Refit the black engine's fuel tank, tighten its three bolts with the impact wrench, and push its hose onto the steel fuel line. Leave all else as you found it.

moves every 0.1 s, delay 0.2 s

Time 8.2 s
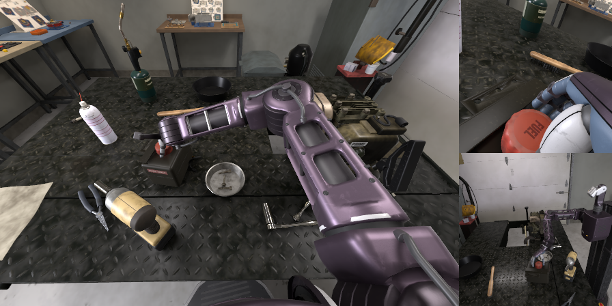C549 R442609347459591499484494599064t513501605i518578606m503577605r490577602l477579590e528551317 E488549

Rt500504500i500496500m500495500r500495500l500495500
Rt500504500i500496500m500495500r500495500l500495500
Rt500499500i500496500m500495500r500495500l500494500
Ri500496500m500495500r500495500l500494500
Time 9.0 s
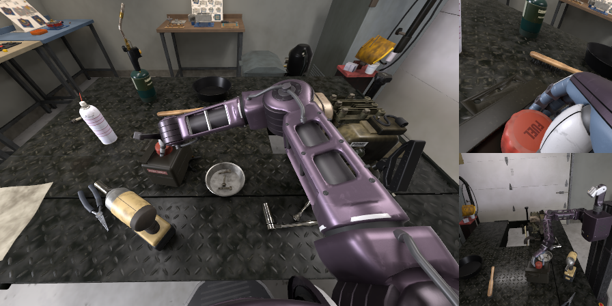C549 R442609347459591499484494599051t513504605i518567606m503568606r490564602l477563592e528551317 E488549

Rt502535493i500483496m500490497
Rt505552481i499473492m500484496r500495499
Rt506554476i499470489m500483495r500491498
Rt506555474i499466488m501480494r501490497l500498500
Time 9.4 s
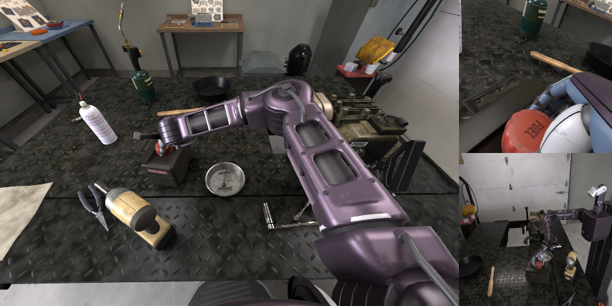C549 R442609347459591499484494599045t513508605i518566605m503567605r489561602l477563592e528552317 E488549

Rm501479494l500496500
Rr501491498
Rt506555473
hold
hold
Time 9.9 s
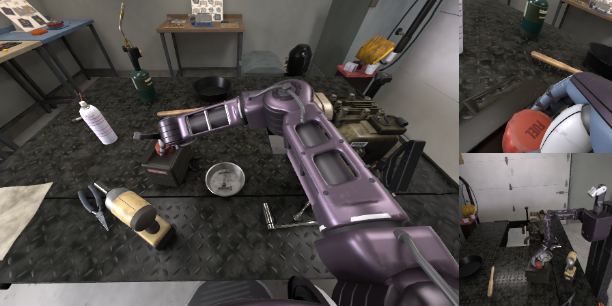C549 R442609347459591499484494598045t513508605i516565605m503566605r489560602l477560592e528551317 E488549

hold
R501500499
hold
hold
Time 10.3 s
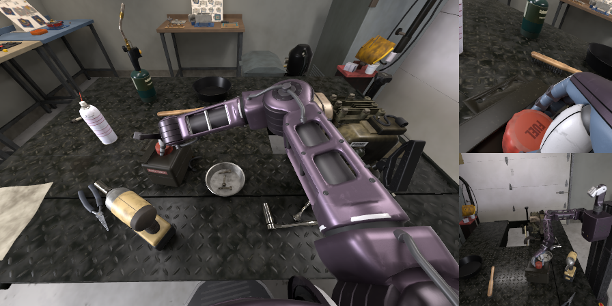C549 R442609347459591499484494598045t513508605i516565605m502566605r489560602l477559592e529551317 E488549

hold
R501488499
R501475499
R500461499
